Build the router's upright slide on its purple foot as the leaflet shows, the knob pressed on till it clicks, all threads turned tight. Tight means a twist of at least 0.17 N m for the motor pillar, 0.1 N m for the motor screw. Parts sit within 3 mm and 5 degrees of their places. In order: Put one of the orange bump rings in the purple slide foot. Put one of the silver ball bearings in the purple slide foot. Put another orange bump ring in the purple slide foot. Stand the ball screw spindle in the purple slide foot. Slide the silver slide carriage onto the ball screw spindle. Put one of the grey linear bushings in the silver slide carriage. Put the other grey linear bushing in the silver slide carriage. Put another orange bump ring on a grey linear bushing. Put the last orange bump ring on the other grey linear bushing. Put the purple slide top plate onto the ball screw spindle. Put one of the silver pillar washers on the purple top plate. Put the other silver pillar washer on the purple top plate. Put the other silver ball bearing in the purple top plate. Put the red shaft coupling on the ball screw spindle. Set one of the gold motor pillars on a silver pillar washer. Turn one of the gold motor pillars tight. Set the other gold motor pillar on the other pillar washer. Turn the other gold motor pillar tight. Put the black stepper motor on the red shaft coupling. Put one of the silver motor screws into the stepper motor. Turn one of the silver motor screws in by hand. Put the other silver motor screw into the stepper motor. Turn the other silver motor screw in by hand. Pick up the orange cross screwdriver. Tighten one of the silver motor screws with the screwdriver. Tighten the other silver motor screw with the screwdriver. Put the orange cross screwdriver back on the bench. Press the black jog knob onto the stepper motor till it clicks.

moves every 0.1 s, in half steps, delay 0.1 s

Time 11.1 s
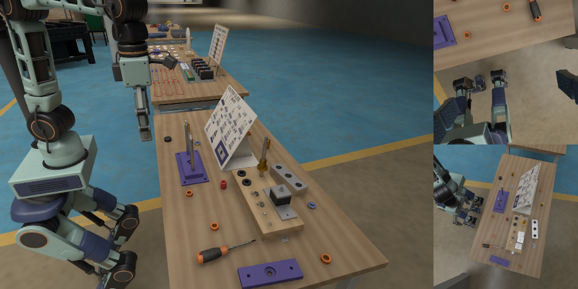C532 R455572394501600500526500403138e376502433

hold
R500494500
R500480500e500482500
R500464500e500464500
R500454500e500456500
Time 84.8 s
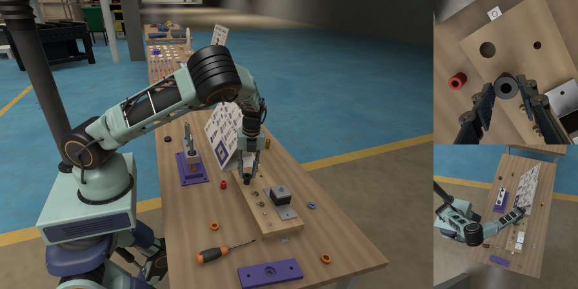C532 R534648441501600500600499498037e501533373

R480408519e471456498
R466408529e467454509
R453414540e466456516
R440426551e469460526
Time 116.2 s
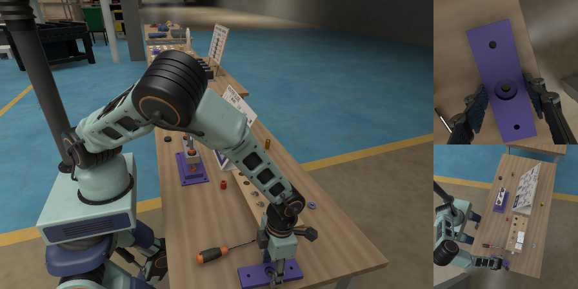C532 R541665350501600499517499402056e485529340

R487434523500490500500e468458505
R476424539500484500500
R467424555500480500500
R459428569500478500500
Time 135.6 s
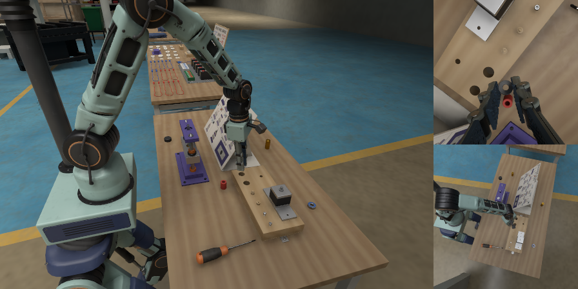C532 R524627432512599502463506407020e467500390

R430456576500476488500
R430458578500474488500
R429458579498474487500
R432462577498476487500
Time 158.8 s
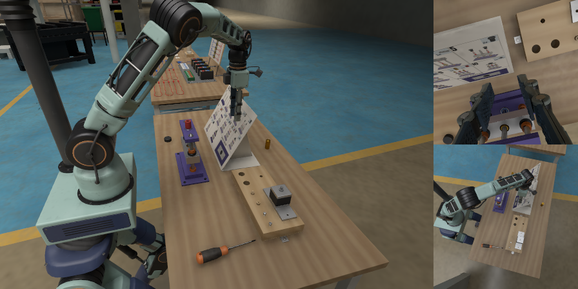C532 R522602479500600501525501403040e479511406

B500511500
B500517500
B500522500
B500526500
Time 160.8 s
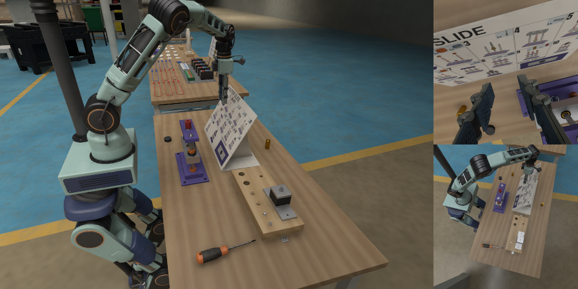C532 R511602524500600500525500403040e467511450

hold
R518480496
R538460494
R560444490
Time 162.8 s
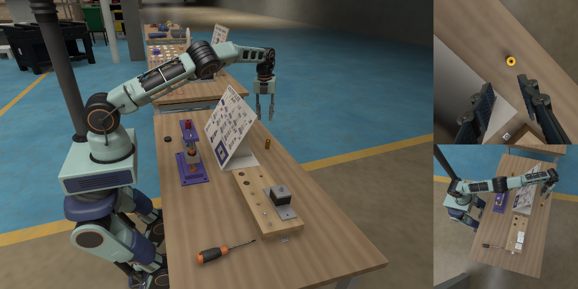C532 R562625519512599503597489479040e490544457

R522606505492436489500
R518584505496456491500
R512562502497472494500
R506532501499486497500
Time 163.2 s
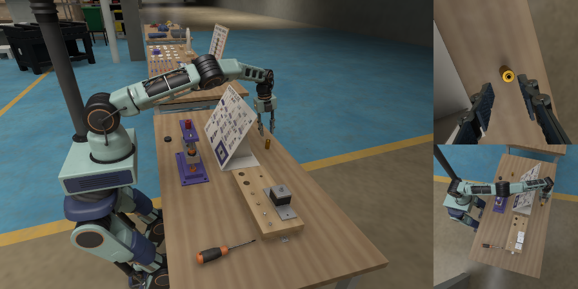C532 R566644520517598504597483518040e494554457

hold
R500498500
hold
R502502501
R503514502
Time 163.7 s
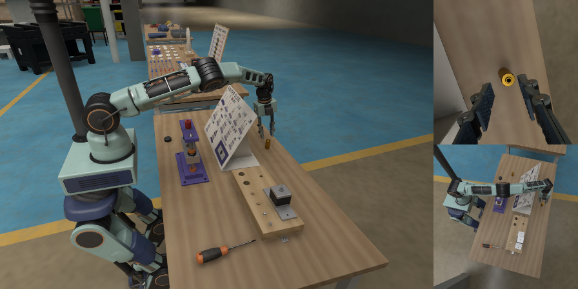C532 R567648520518598505595482524040e495557457

R505530503498500499500
R508540502
R508542502
R508534502501500498500
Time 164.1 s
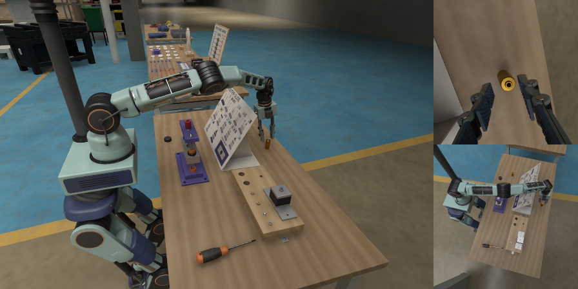C532 R568654520518598504595482524040e495561460

R503526502
R503512499
hold
hold
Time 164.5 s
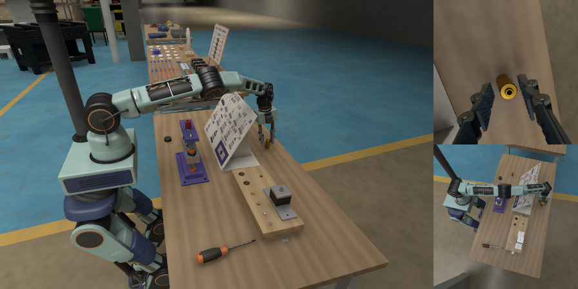C532 R569659521519598504595481524040e495565461

R500498500500500500471
hold
R499500502
hold
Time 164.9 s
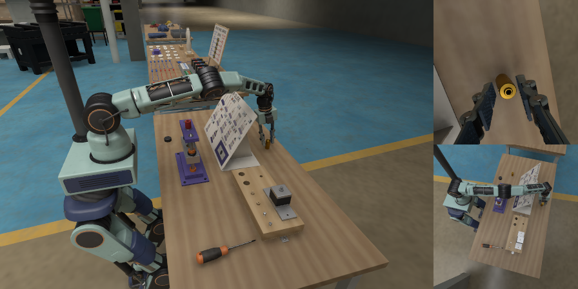C532 R570659520519598504595481524030e495565461

hold
hold
hold
hold
R500474500e502490492
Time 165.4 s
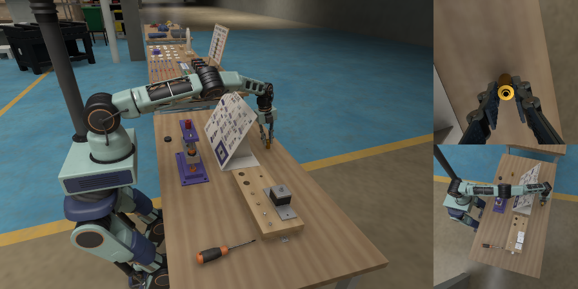C532 R570659521519598504595481524022e495565461

R500444500
R499410497
R495394497
R490384494
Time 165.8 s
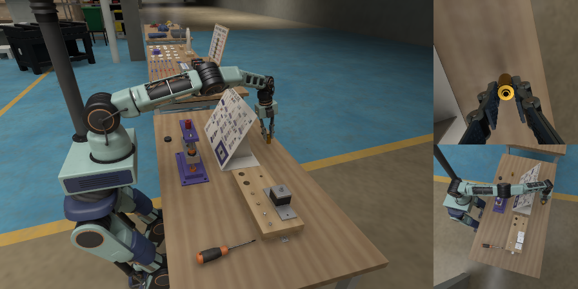C532 R569649521519598504595481524022e495559459

R487386490
R483388490
R479390488e483444477
R470390484
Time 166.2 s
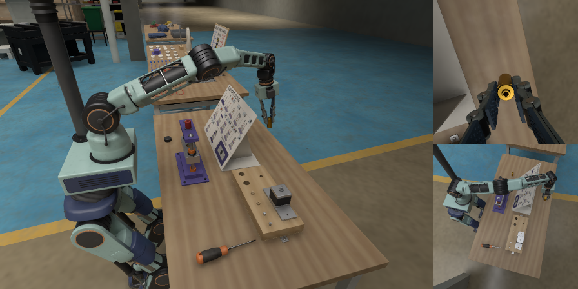C532 R567627519519598504595480524022e491544455

R464394478
R457398474
R450406470
R440412464
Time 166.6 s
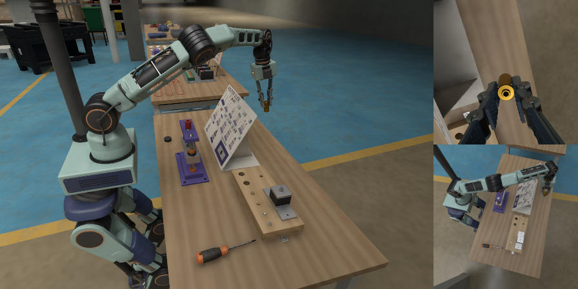C532 R559601515519598504595480524022e485530448

R432420458
R423432453
R416444449e435432439
R411460446
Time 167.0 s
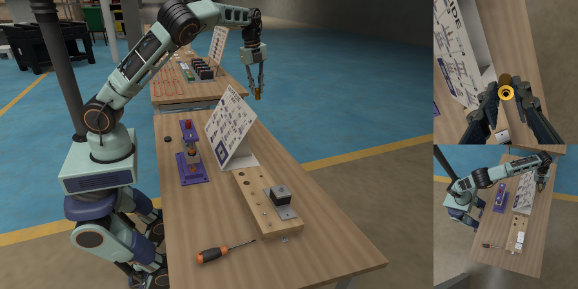C532 R547586508520598505595480524022e474513437

R411478446
R415502451
R426528457
R442556465
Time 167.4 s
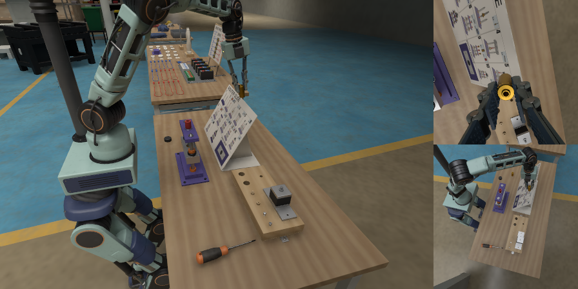C532 R526579495520598505595480524022e456500426

R454576472e476490485
R469592481
R480602487
R490588494
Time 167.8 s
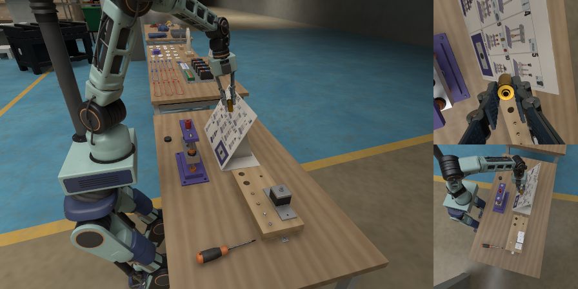C532 R515595489519598504595481524022e450497423

R495562497
R497532498
R500510500
hold
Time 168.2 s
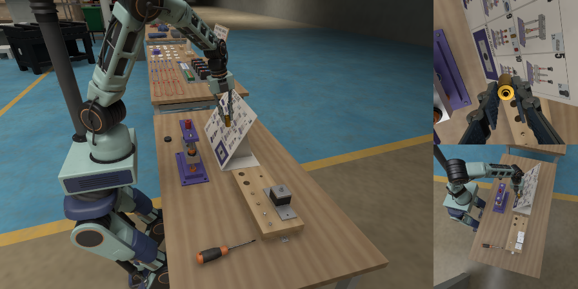C532 R514610489518598504595481524022e455499424

hold
B499499500
B491496500
B477490500
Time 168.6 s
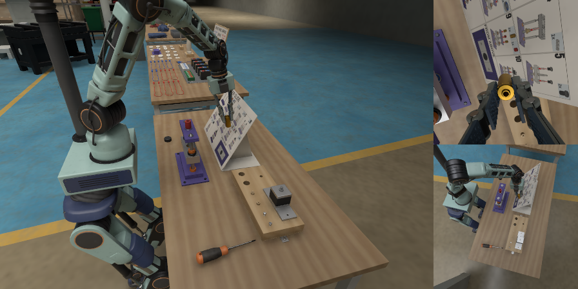C532 R514610488518598504595481524022e455499424

B464485500
R495496497 B457482500
B458483500
B469487500
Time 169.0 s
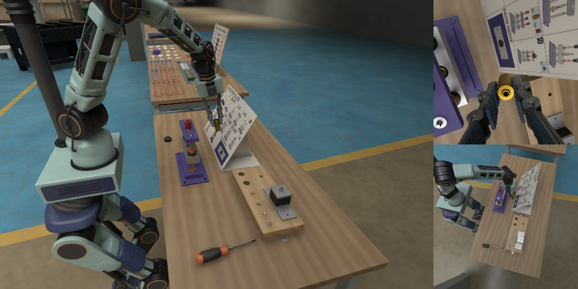C532 R500610478519598504595481524022e444499415

B485494500
hold
hold
hold
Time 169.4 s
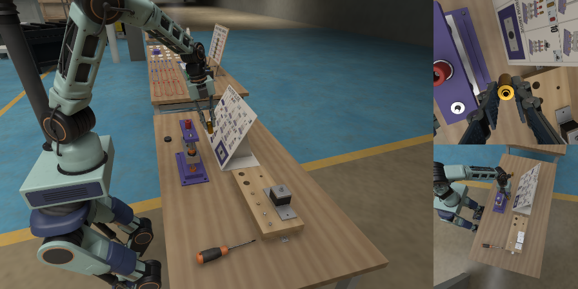C532 R495610474519598504595481524022e436499409

hold
hold
R496476500496482500500
R488450500492460502500
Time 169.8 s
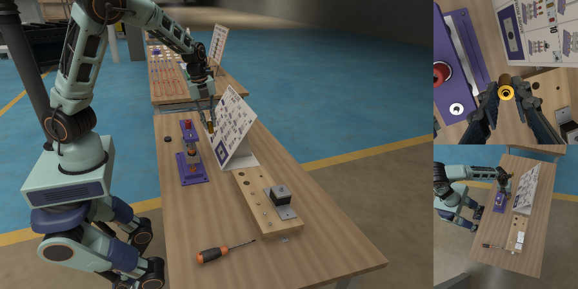C532 R495609474518598504595481526022e437499409

R481432501489438503500
R476430505486420504500
R474436511485414503500e507506474
R470446517485412506500e520514477
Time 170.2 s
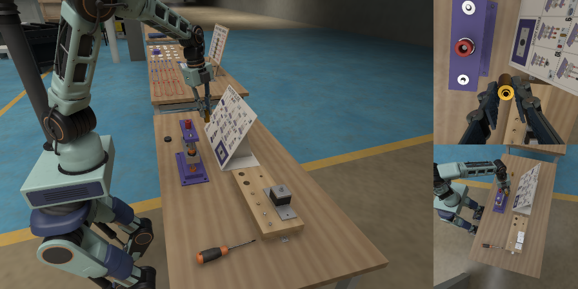C532 R492597475515599504576485563022e433498405

R466462524487414507500e528518486
R459474532488412505500e536522493
R458492538491412504500e546526500
R459506541492410507500
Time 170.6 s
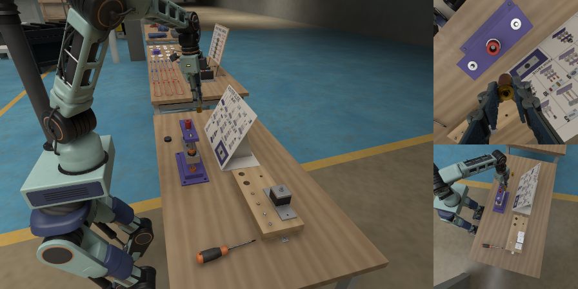C532 R483588481509600502513497599022e438501402

R461518542492414507500
R461526542494412506500
R460534544497412505500
R461542542497418505500
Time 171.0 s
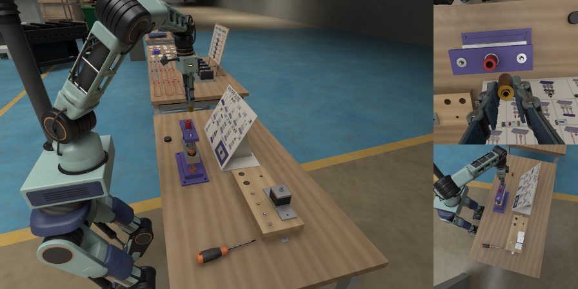C532 R475592490504600501449501586022e450509405

R469546531497434505500
R480544519500452504500
R491528509501474503500
hold
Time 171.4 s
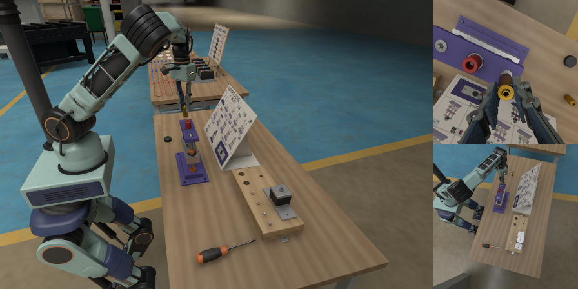C532 R469602496500600500417500556022e460517410

hold
R500498500500500500500
R500500500
R500508500
R500514500
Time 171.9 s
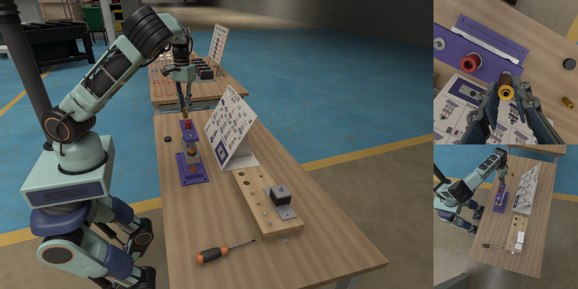C532 R469603496500600500416500555022e461518411

R500514500
R500512500
R500506500
hold
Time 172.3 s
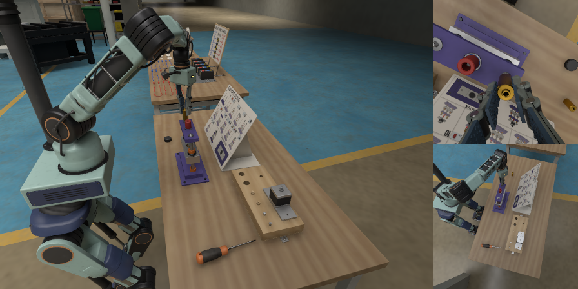C532 R469606496500600500416500555022e461519411

hold
hold
R500498500500546500500e489488503
R500498500500592500500
R500498500500610500500
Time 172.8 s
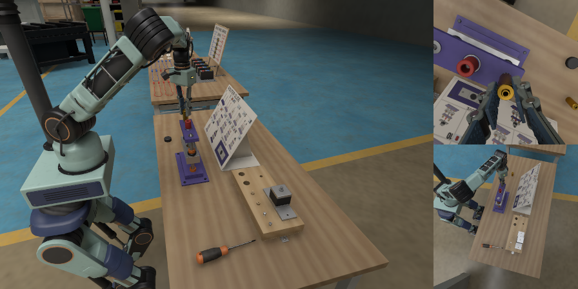C532 R469606496500600500418500558022e461518411

R500498500500610500500
R500498500500610500500
R502498501498612499500
R500498500498612499500e458468522
